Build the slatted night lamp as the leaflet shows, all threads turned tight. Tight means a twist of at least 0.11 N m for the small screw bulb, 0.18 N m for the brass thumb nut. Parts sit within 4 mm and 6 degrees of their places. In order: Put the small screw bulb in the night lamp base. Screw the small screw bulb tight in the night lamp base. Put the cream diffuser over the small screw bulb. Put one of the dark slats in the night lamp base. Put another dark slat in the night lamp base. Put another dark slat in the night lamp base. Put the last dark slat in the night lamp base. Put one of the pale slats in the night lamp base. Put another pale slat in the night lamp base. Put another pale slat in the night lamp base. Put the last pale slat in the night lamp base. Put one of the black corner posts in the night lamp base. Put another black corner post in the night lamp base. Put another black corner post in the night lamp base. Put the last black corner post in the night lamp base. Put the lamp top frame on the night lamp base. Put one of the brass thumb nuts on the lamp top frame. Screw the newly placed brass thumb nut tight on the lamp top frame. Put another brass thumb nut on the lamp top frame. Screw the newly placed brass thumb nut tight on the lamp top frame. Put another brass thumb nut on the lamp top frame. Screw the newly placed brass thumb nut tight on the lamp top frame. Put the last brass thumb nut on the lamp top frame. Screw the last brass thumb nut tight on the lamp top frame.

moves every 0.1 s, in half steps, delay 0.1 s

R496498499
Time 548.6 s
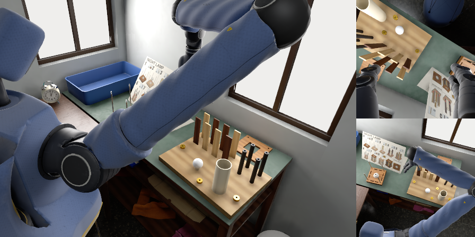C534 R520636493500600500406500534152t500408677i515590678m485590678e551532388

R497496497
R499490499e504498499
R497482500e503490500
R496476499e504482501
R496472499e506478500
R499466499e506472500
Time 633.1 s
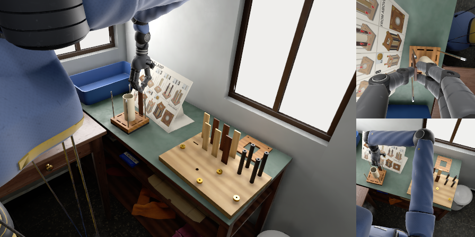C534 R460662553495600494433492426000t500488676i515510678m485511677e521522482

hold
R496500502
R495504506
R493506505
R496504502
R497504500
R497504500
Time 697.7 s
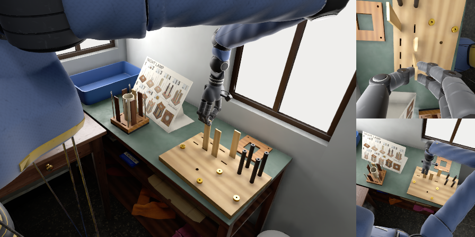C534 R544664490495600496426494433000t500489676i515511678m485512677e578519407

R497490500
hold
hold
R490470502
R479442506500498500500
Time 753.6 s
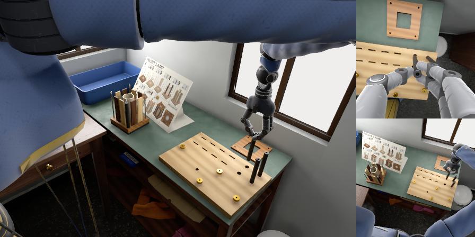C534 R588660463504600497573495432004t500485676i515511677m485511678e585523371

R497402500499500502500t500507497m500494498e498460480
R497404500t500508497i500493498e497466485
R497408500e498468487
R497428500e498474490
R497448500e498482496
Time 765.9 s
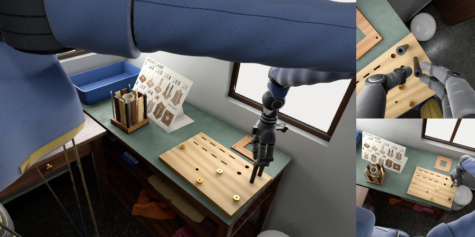C534 R589678442501600495507495400014t500482677i515518678m485519678e585532355

Rt500506500i500495500m500495500
Rt500506500i500495500
Rt500502499i500499500m500499500
Rt500504497i500497498m500497498
Rt500508496i500494497m500494497
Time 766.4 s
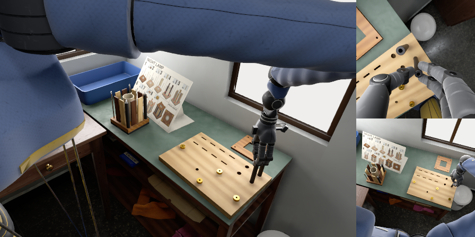C534 R589677442501600495507495400006t500487677i515515679m485517678e585532355

Rt500510496i500493497m500493497
R496486499t500509496
R496470499i500493497m500493498
R498452499
R498436499
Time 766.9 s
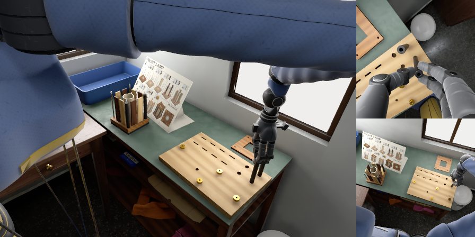C534 R589672441501600495507495400003t500489676i515514678m485515678e585530352

R497420500e500468482
R497410500
R497404500
R496402499
R497404500
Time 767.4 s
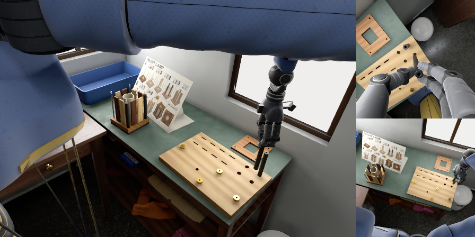C534 R589651441501600496507496400003t500489676i515514678m485515678e584523347

R499406502e497468492
R497418500e497468495
R497438500e497474500
R497464500e499482504
R497484500
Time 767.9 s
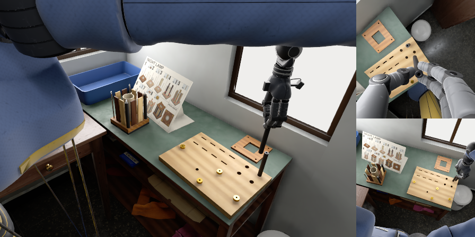C534 R589630441501600496507496400003t500489676i515514677m485515678e583514342

hold
hold
hold
R474494515500506500500
R447490531500514500500
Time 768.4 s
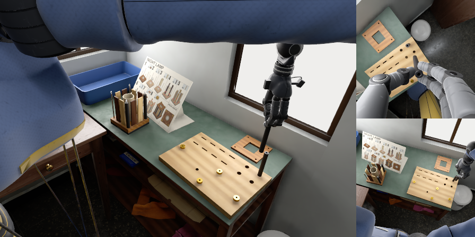C534 R588630442500600495506495400003t500489676i515514677m485515678e583513342

R417490550500520500500e504474556
R401490563499526502500e503464579
R390486569499528502500e502476586
R386488568499528502500e501490585
R386488568500530503500e497492590
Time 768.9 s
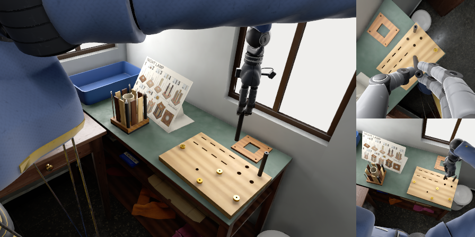C534 R561628459499600494481494402003t500489676i515514677m485515678e584507365

R386488571500530503500e494486593
R388488570502530501500e484470605
R386488571500530500500e480470609
R386486571500528503500e478486602
R388488570500528503500e479500595
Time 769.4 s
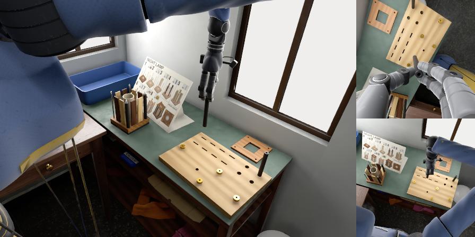C534 R534626477498600495457494410003t500489676i515514677m485515678e580500389

R389488568502530501500e475502594
R388488570502530501500e469502597
R388488570500530503500e465510599
R388488570500530503500e461510598
R388488570500530503500e454508597
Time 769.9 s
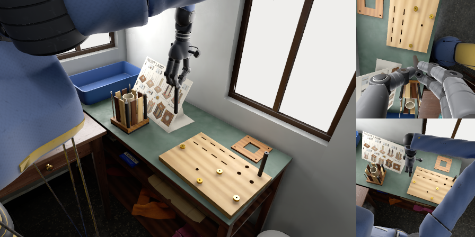C534 R504623496496600496434494426003t500489676i515514677m485515678e571500418

R388490570502528501500e451512595
R389488568502528501500e443510594
R386488568502530501500e439504593
R387488567502530501500e425476591
R388488570502528501500e422478588
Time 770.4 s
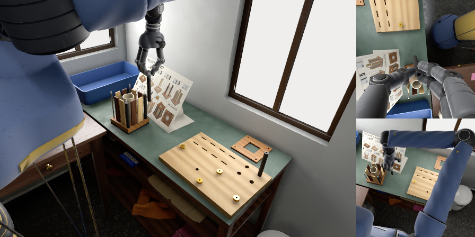C534 R474621515494600497415494447003t500489676i515514677m485515678e555500446

R386488571502528501500e423498584
R388490570502530501500e425512578
R389490568502530501500e423518574
R389492568502530501500e420522571
R396506563502530501500e419528567
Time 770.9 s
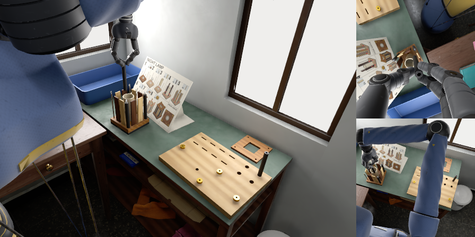C534 R443619535493600499404493473003t500489676i515514677m485515678e532499470

R405518556502530501500e426534558
R436528538502524501500
R469534518500516500500
R490522505502508501500
hold
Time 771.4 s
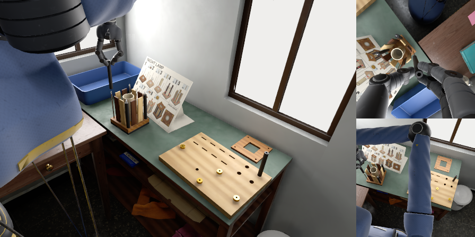C534 R426625546493600500400493494003t500489676i515514677m485515678e515506484

hold
R498498499501500498500
hold
R497502497
R497506495
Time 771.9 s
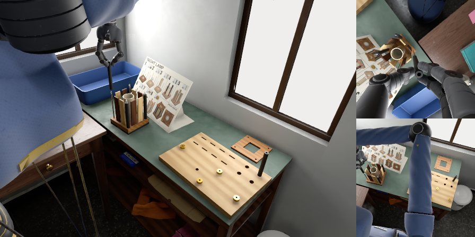C534 R426626546493600501400493494003t500489676i515514677m485515678e515507484

R497506495t500507497m500493497
R497506497
R497506500
R497506500
R497504500
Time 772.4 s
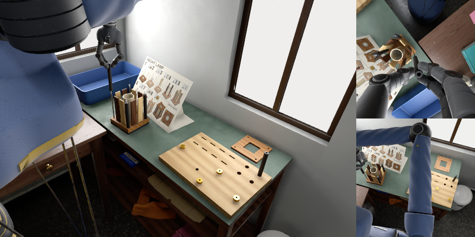C534 R426628546493600501400493494003t500488676i515513677m485515677e515509484

R496504499
R496504499
R497504500
R497502500
R497500497
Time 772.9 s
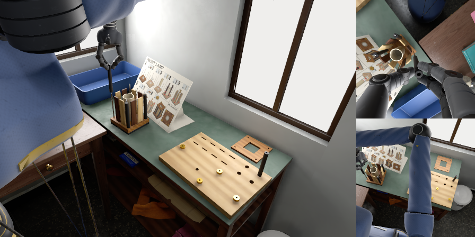C534 R426630546493600501400493494003t500488676i515513677m485515677e515510484

hold
hold
R496524499
R496550499
R496570499e496546507
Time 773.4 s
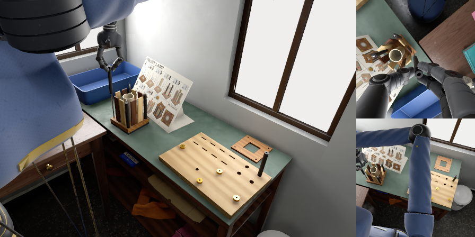C534 R426634545493600501400493494003t500488676i515513677m485515677e515512484

R497576500e489548509
R496580499e493556508
R496580499e493556508
R497582497
R498574499
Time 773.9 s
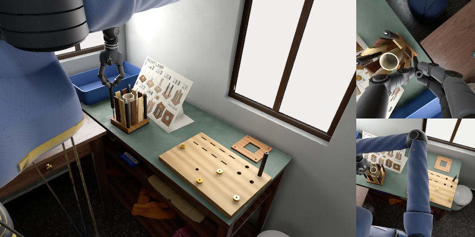C534 R426658546493600501400493494003t500488676i515513677m485515677e512528487

R497558497
R497542497
R496528499
R497522497
R498510499
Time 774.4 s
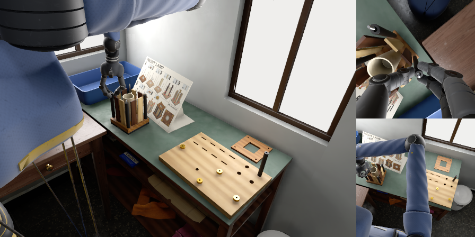C534 R426669546493600501400493494003t500488676i515513677m485514677e511536487

hold
R498498499
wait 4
R500498497
hold
hold
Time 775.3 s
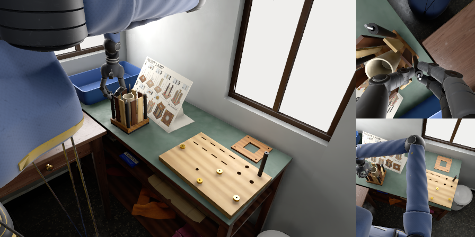C534 R426670545493600501400493494003t500488676i515513677m485515677e511537487

Rt500506498i500495498m500495498
Rt500502499i500498499m500498499
Rt500499500i500501500m500501500
Rt500498500i500502500m500502500
Rt500497500i500503500m500503500
Rt500496500i500505500m500504500
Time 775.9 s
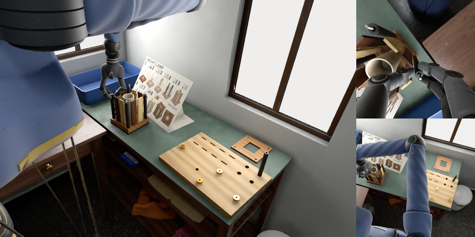C534 R426670545493600501400493494006t500487676i515515677m485517678e511537487

Rt500489500i500511500m500510500
Rt500490500i500508500m500510500
Rm500505500
Rt500497500m500499500
R497494500
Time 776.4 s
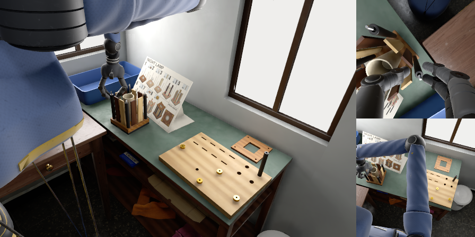C534 R426670545493600501400493494028t500475676i515525678m485527678e511537487

R497470500e503480500
R500440497e510460498
R515412489500502500500e527442487
R536400476500504500500
R572430459500510500500
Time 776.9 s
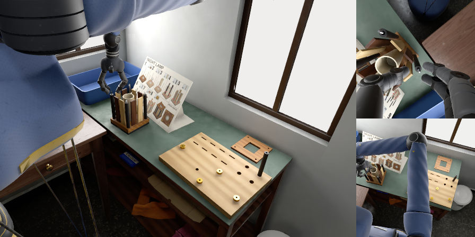C534 R427659544493600502400493495028t500474676i515525678m485525678e514529486

R602476440497514500500e596484434
R617498434497514500500e598490426
R620504434498516499500
R618508433498516499500
R613510433497514500500e587504411
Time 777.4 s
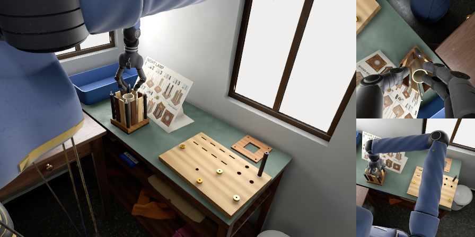C534 R455650530493600503400493507028t500474676i515525678m485525678e539521467

R615508433497514500500e585498404
R616506436498514499500e580500400
R618508433498516499500e577500395
R615508433498516499500e567500394
R617508434498516499500e561502392
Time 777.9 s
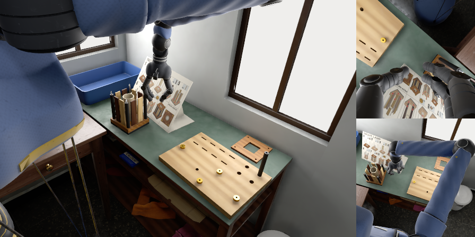C534 R490653510493600503403493523028t500474676i515525678m485525678e566521435

R615508433498514499500e557504391
R617500437498514499500e552498387
R614508434498516499500e544500390
R615512433498516499500e536504394
R618504436500514497500e531498393
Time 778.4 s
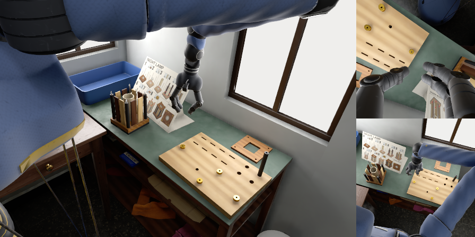C534 R520656493494600503407493535028t500474676i515525678m485525678e577521410

R614506434498514499500e526504396
R617506434498516499500e521504399
R616506436500516497500e516504401
R616506436500514497500e513504405
R617504434498514499500e508508414
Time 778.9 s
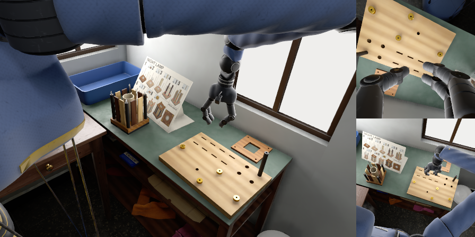C534 R552658475495600503412494548028t500474676i515525678m485525678e584521381

R617506434498516499500e505504420
R614508434500516497500e501506428
R613508436500514497500e500506439
R609516438498514499500
R599522446498514499500
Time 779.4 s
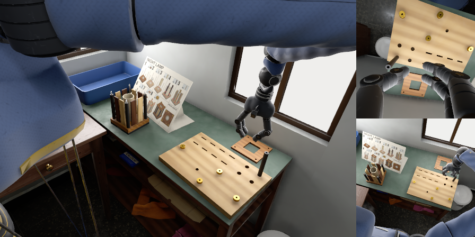C534 R588661456495600504421494561028t500474676i515525678m485525678e585522356

R562534464500510497500
R528534482500504497500
R507520495
hold
hold
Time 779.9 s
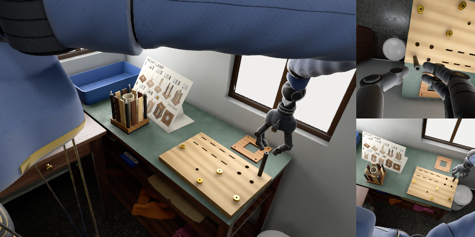C534 R601669449496600503424494565028t500474676i515525678m485525677e585526354

hold
hold
hold
hold
R496496502
hold
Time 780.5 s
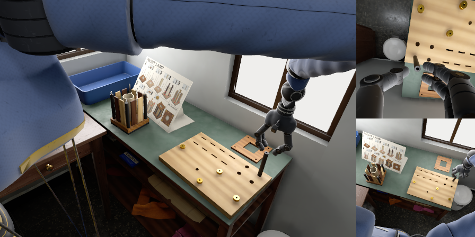C534 R601669449496600503424495565028t500474676i515525678m485525678e585526354

hold
hold
R497514500
R499532502e503514524
R499538502
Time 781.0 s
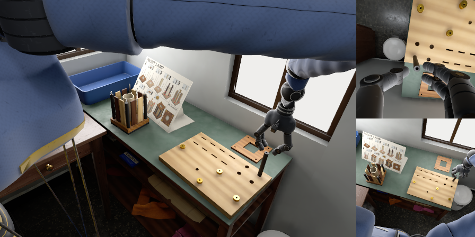C534 R601670449496600503424495565028t500474676i515525678m485525678e585527355

R499532502
R496518499
hold
hold
hold
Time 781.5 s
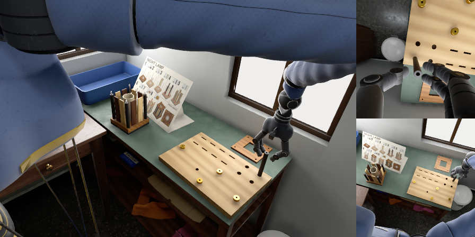C534 R601678449496600503424495565028t500474676i515525678m485525677e585529358

Rt500504500i500497500m500497500
hold
Rt500504500i500496500m500496500
Rt500504500i500496500m500496500
Rt500504500
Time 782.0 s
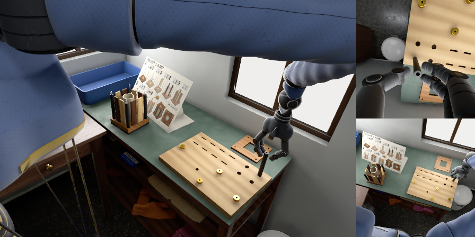C534 R601678450496600503424495565020t500479676i515521677m485521678e585529358

Rt500504500i500496500m500496500
Rt500504500m500496500
Rt500504500i500496500
Rt500504500i500496500m500496500
Rt500504500
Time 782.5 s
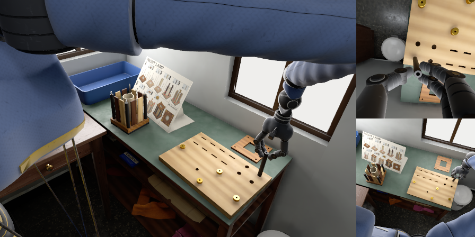C534 R601678449496600503424495565010t500484676i515517678m485516678e585529358

Rt500499500i500496500m500501500
Rt500502499i500499500m500499500
Rt500506497i500497498m500496498
Rt500507497m500495498
R497494500t500505498m500496499
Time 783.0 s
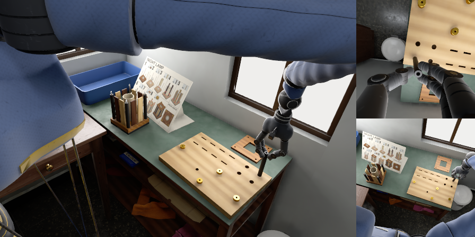C534 R601678449496600503424495565005t500487676i515514677m485515677e585529358

R498478499t500505498i500497499
R497458497i500496499m500496499
R496442499
R497430500t500505498
R497416500t500506498i500495499m500495498e499466483
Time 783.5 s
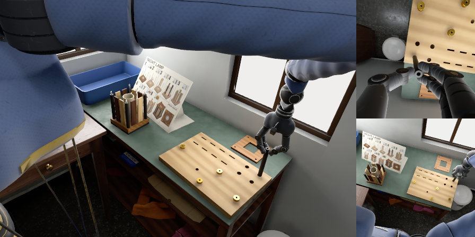C534 R601670449496600504424495565005t500487676i515514677m485514678e585526355

R497404500t500507497i500495498e497462485
R497400500i500494498m500494498e497464482
R497402500t500508497e496466486
R497402500
R497408500i500494498
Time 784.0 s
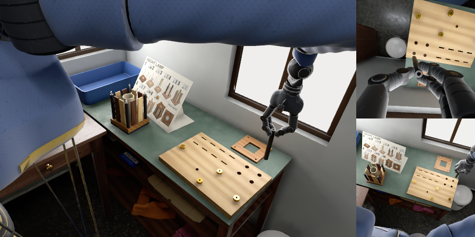C534 R601646449497600504424495565003t500488675i515514677m485513677e584516348

R497428500
R496452499
R497474500
Rt500504498i500495498m500497499
hold
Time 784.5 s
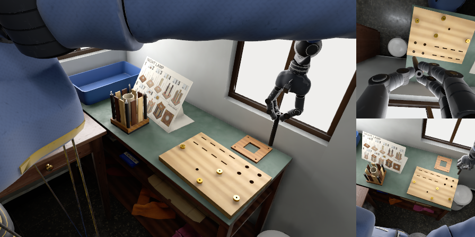C534 R601630449496600504424495565003t500488676i515514678m485513677e583512344

hold
R496496499m500498499
hold
hold
R494496498
hold
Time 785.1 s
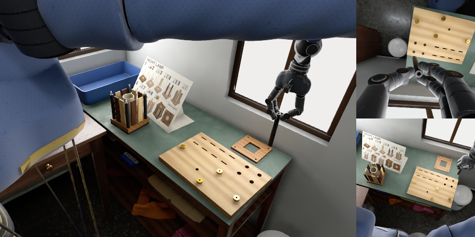C534 R601630449496600503424495565003t500488676i515514677m485513677e583512344

hold
hold
R476494516500502500500
R449492535500506500500e504494530
R423490556500510500500e505490546
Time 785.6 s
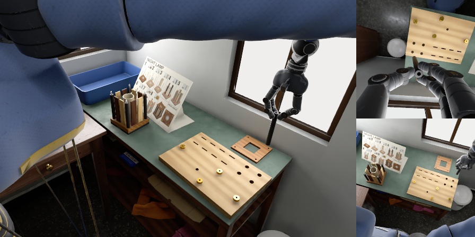C534 R597630452496600504425495566003t500488676i515514677m485513677e583512345

R403488570500514500500e505492562
R392488576500514500500e504494569
R390488579502514501500t500506498i500494498m500496499e502496578
R392488576500516503500t500507498i500493498e499492581
R394488575500516503500i500492497m500495498e495494588
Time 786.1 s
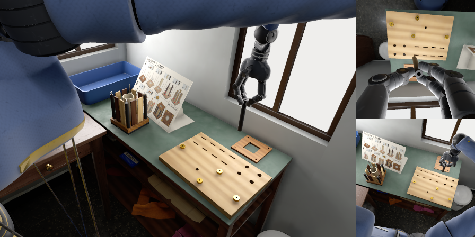C534 R571627471497600504434495575003t500488676i515514677m485513677e584508363

R391488578502514501500t500508497e493498591
R392488576502514501500e490500592
R391488578502514501500e485500598
R392490576502514501500e479500601
R391488578502514501500e476496598
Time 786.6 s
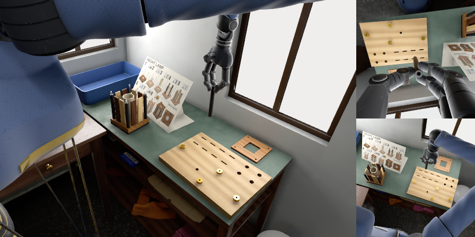C534 R540625495497600505447495585003t500488676i515514677m485512677e580506396

R390488579502516501500e471498602
R391488578502516501500e464506606
R388488578502514501500e460506605
R391488578502514501500e455502601
R392490576502514501500e449502599
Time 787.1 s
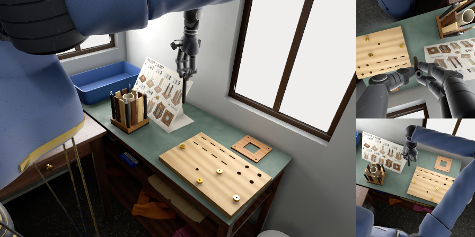C534 R513623515497600506458494591002t500488676i515514677m485512677e571505420

R390488579502516501500e444508602
R390488579502516501500e437506601
R391488578502514501500e430492598
R391490575502514501500e419474594
R390488577503514500500e416480592
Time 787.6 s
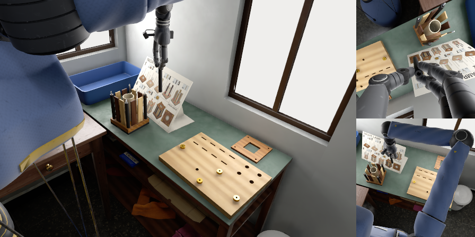C534 R481620539497600506473493596002t500488676i515514677m485512677e549502454

R392490576503514500500e415498587
R394490578502516501500e412510585
R393492579502516501500t500506497m500497499e411516579
R398504573503516500500t500507497e411524574
R408520564503516500500t500508497m500496499e416528565
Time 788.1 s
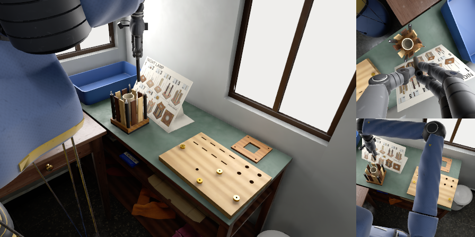C534 R453619560498600507488493599003t500488676i515514677m485512677e524503477

R438530542503512500500i500492497
R469532521503508500500
R492520503
Rt500506497m500497499
R500498497t500505498i500494497m500498499
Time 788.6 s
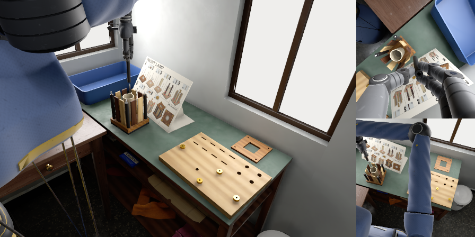C534 R444626567499600508495492600002t500488676i515514677m485513677e515508484

hold
Ri500494498
hold
R497500500
hold
